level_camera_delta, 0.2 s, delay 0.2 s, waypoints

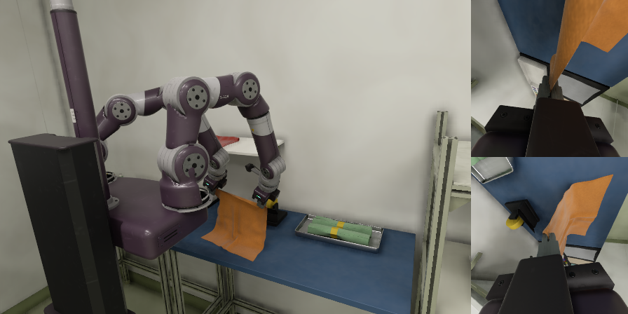R 66 481 1054, -14 81 57, -62 38 -69, 2. L -124 483 1214, -19 79 59, -61 37 -70, 6. Base. Camera 1480, -2 27 96, 100 6 0

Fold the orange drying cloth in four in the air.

R505506505499500500498 L504506506499500500494 B500500500
